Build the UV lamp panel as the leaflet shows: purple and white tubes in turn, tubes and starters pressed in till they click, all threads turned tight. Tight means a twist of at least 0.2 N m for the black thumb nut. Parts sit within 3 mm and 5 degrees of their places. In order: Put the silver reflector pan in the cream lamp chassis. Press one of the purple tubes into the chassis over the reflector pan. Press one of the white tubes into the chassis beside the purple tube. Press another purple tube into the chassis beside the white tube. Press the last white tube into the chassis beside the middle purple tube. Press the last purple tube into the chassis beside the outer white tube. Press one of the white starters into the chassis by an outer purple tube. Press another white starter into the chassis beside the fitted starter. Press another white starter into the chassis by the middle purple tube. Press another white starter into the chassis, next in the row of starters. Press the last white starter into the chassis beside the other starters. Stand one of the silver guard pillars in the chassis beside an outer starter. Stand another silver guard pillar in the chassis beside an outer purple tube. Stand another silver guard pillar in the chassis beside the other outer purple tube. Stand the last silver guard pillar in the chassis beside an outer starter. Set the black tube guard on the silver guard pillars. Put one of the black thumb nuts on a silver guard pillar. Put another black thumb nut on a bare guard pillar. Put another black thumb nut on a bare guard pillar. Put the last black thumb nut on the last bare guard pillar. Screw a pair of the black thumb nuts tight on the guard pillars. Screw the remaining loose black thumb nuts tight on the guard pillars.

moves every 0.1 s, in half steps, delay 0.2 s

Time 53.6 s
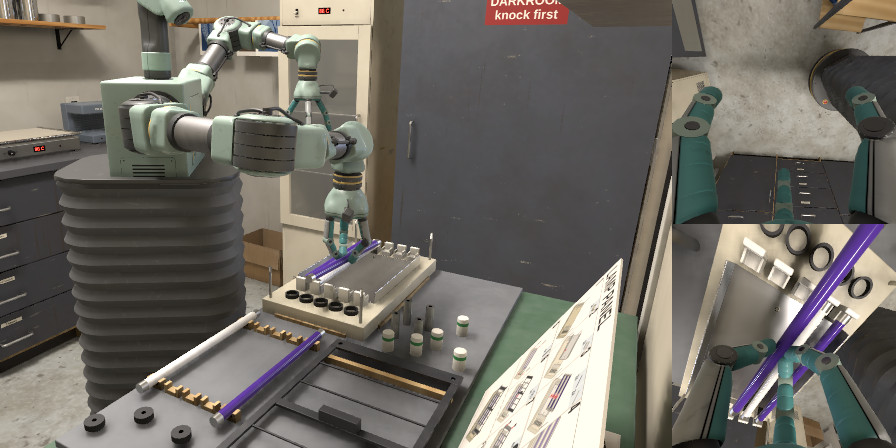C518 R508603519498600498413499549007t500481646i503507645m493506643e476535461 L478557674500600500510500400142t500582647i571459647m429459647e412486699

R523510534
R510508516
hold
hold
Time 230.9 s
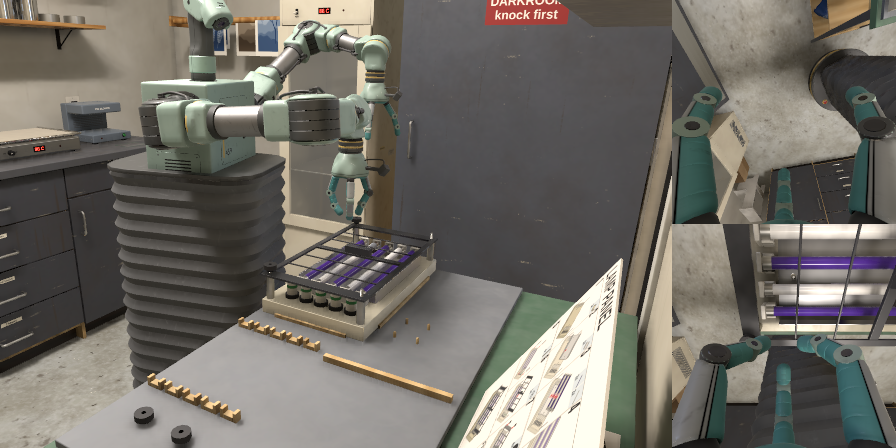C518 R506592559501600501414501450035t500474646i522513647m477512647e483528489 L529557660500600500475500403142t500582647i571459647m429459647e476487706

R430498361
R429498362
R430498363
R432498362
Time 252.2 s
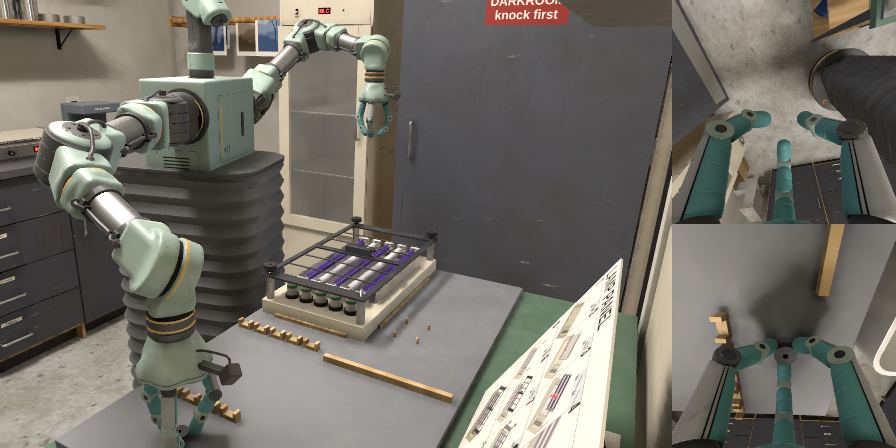C518 R448623400500600500417500445023t500482647i517510647m482510647e401540447 L528557660500600500475500403036t500526647i522487647m478487647e476486707

R498490501i484491491
R498478501
R501454504i484492492
R505426509t500511495
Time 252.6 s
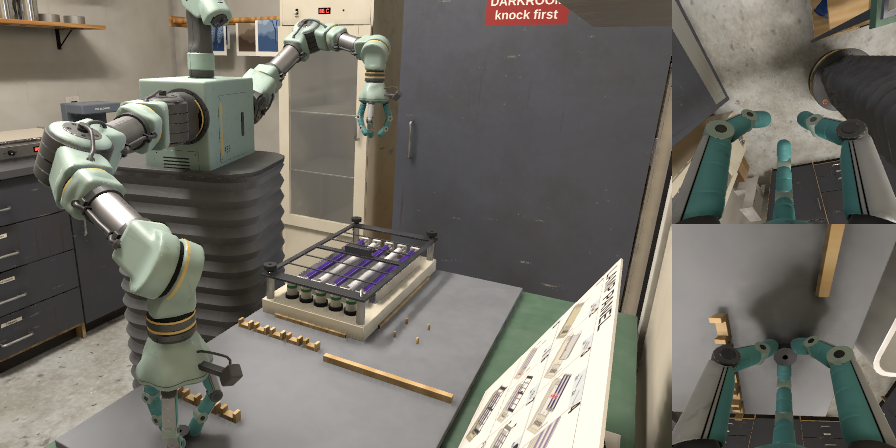C518 R449622400500600500417500445020t500484646i516508646m483510647e401539447 L528557660500600500475500403036t500526647i522487647m478487647e476486707

R515406521500496500500i484493492m516490491
R529396536500492500500
R542404551500484500500
R553418562500476500500
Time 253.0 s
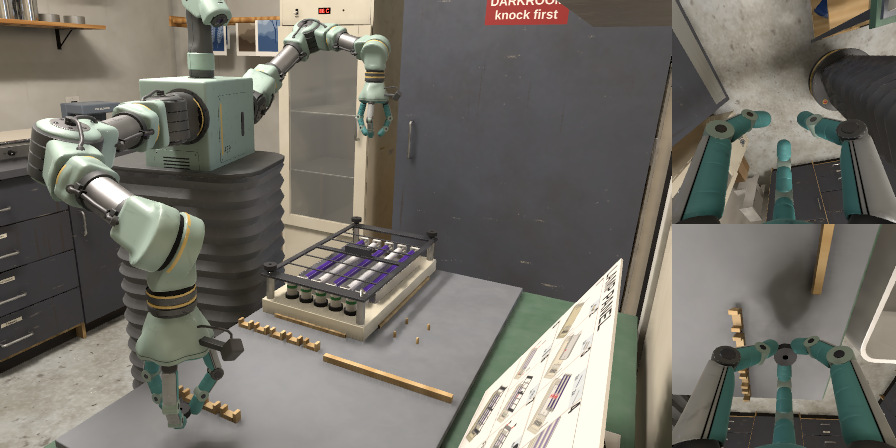C518 R450610402501600500417500444020t500484646i516509646m483510647e397537447 L528557660500600500475500403036t500526647i522487647m478487647e476486707

R568440577500468500500
R582458591500460500500e539478497 Le505500496
R593474605500454500500
R599484613501452502500
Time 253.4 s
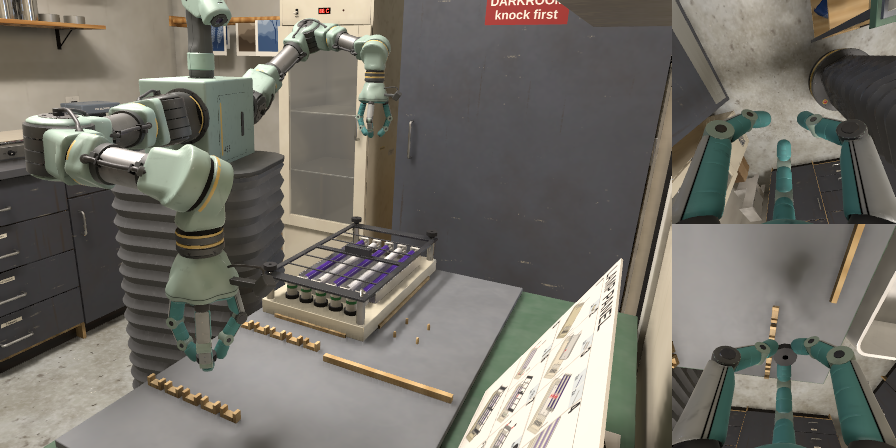C518 R460597413501600500427500432020t500484646i516509646m483510647e399535447 L528557660500600500475500403036t500526647i522487647m478487647e476486707

R602494618501450502500
R606498620502450499500
R606498620502448499500
R606496620502448499500
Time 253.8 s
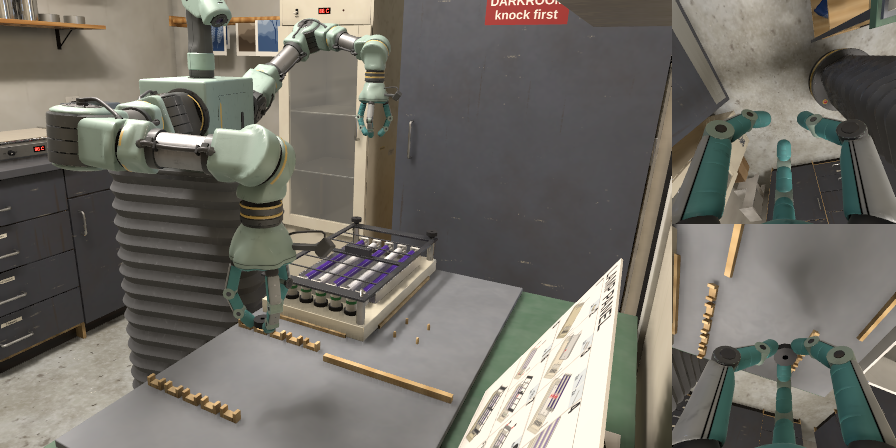C518 R478595433500600500450500413020t500484646i516509646m483510647e411531447 L529557660500600500475500403036t500526647i522487647m478487647e476486707

R600498617500450500500
R595500611502452499500
R585502598502458499500
R573504583502464499500
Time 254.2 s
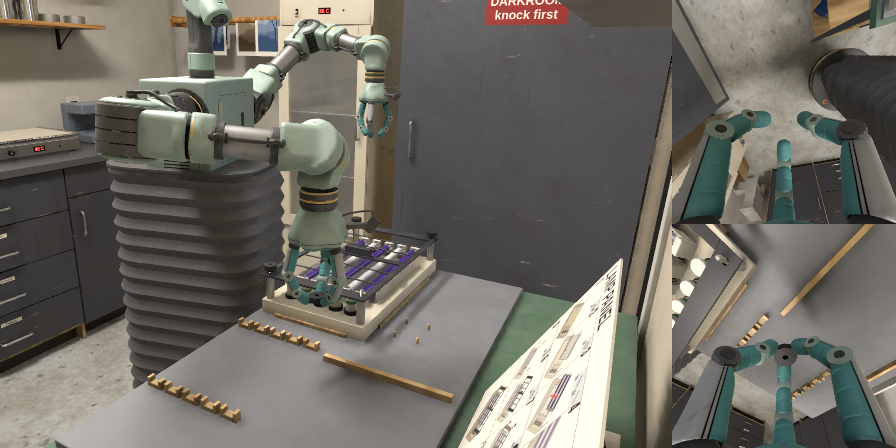C518 R499595456500600500483500401020t500484646i516509646m483510647e429528450 L529557661500600500475500403036t500526647i522487647m478487647e476486707

R555506564502476499500
R538510544502486499500
R520508525
R507506512
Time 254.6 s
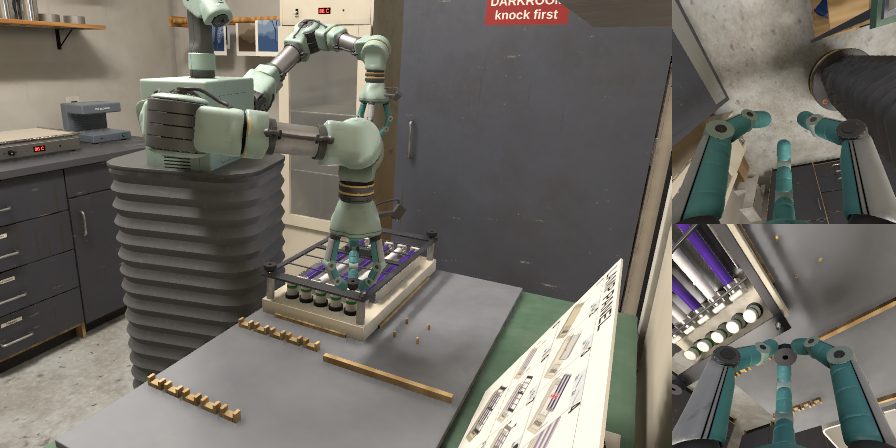C518 R511596469500600501501501400020t500484646i516509646m483510647e442528454 L529557661500600500475500403036t500526647i522487647m478487647e476486707

L497496500
R498498501499500498500i484494492m517490490
hold
hold
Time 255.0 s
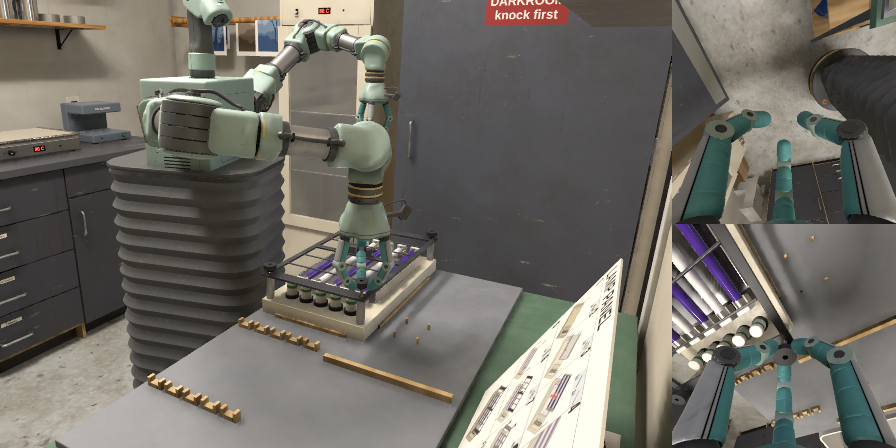C518 R512598470500600501501501400020t500484646i516509646m483510647e443528455 L528557661500600500475500403036t500526647i522487647m478487647e476486707

hold
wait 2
R496498498
hold
R496498498
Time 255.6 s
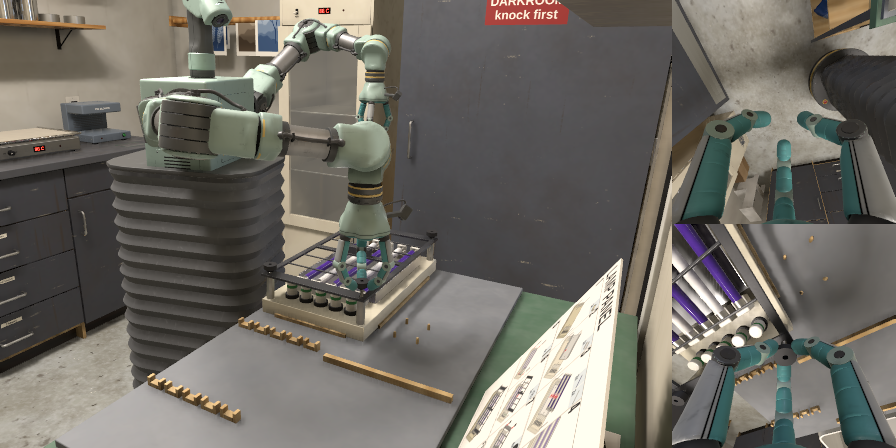C518 R512598470501600501502501400020t500484646i515509646m483510646e443528455 L529557661500600500475500403036t500526647i522487647m478487647e476486707

hold
hold
R497496503
R499494506497500503500
R501496507
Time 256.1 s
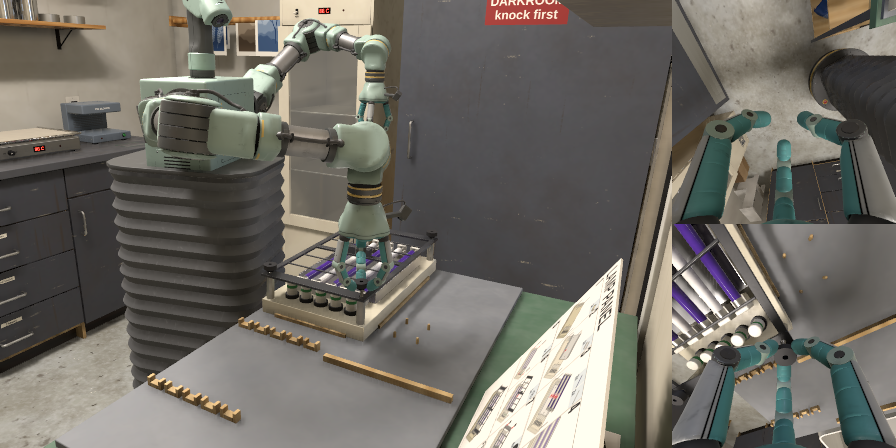C518 R512598470501600501501501400020t500484646i515509646m483510646e443528455 L529557661500600500475500403036t500526647i522487647m478487647e476486707

R501502507
R500506503
R498508501
R497508500
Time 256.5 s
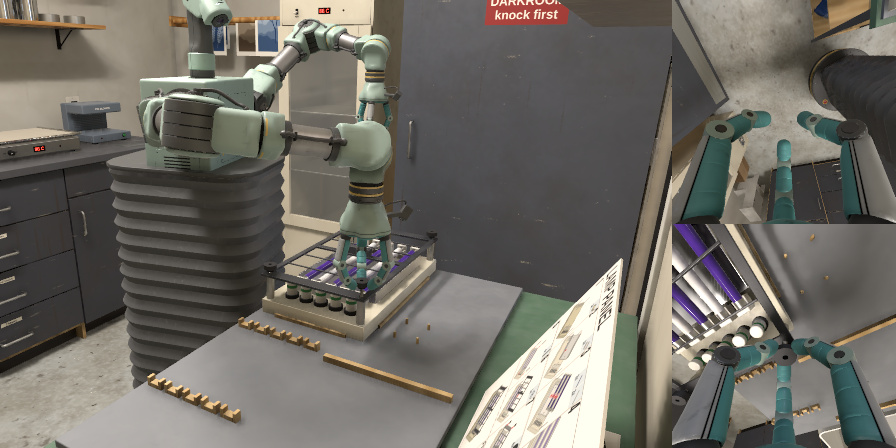C518 R512598471499600499501499400020t500484646i515509646m483510646e444528455 L529557661500600500475500403036t500526647i522487647m478487647e476486707

R497508500
R497508500
R498508501
R497508503
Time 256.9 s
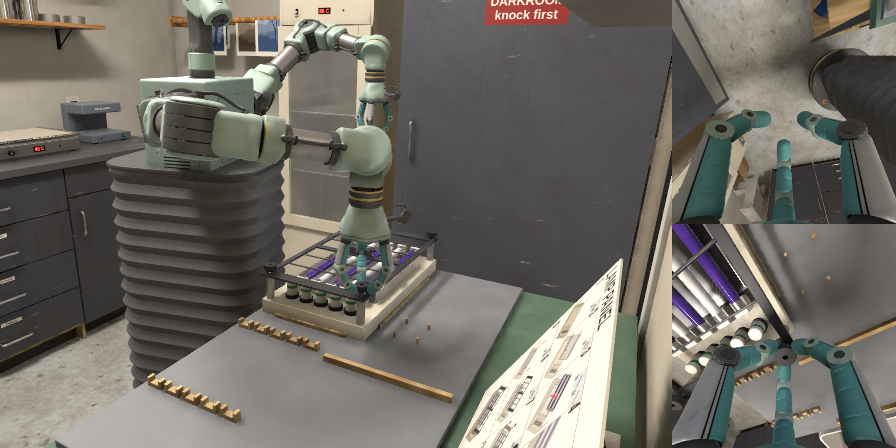C518 R512600470499600499501499400020t500484646i515509646m483510646e444529455 L529557661500600500475500403036t500526647i522487647m478487647e476486707

hold
hold
R497500500
L497498503
L497498505497496500500
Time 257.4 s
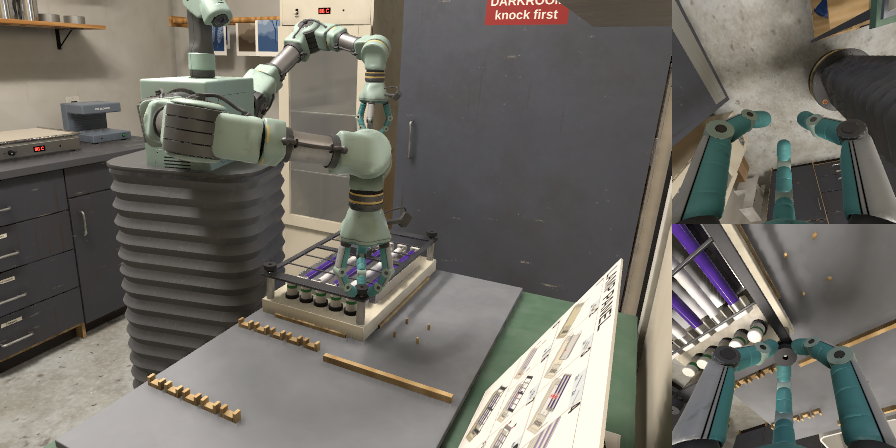C518 R512601471500600499501499400020t500484646i515509646m483510646e444530455 L529557661500600500475500403036t500526647i522487647m478487647e476486707

L496498508494492499500
L497496513492488499500
L498496517492484499500e489510514
Re505494503 L496498521489480499500e484512518
L496498524484476500500e481516524
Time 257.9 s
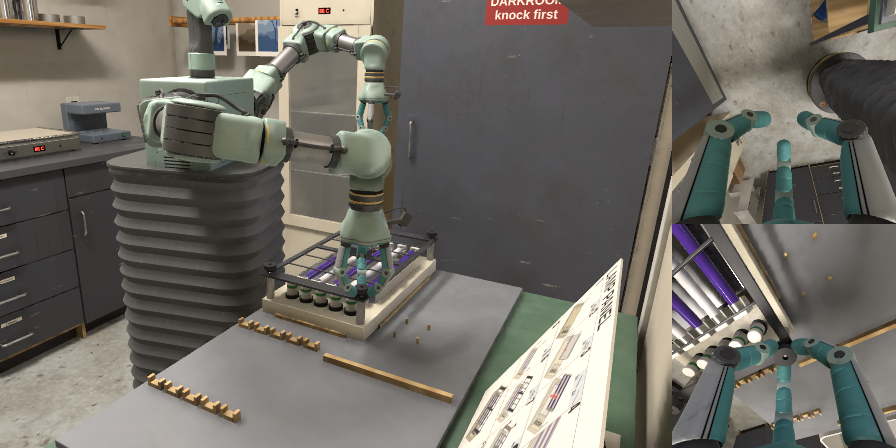C518 R512601471500600499501499400020t500484646i515509646m483510646e445530455 L528557662500600496480496402036t500526647i522487647m478487647e474488710

L496500527480472501500e478528530
L497502528478468502500e477534535
L499506527476464502500e475542536
L497508525473462504500e472548538
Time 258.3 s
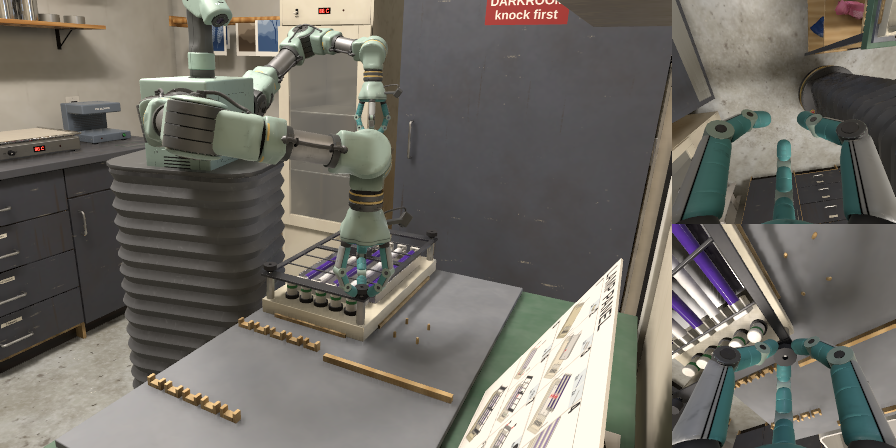C518 R512601471500600499502499400020t500484646i515509646m483510646e445529456 L528557666501599486495487401036t500526647i522487647m478487647e469493716

L498512523468460505500e473558540
L498516520465460508500e473564540
L501520514461460509500e476572537
L504524507458460511500e479580535
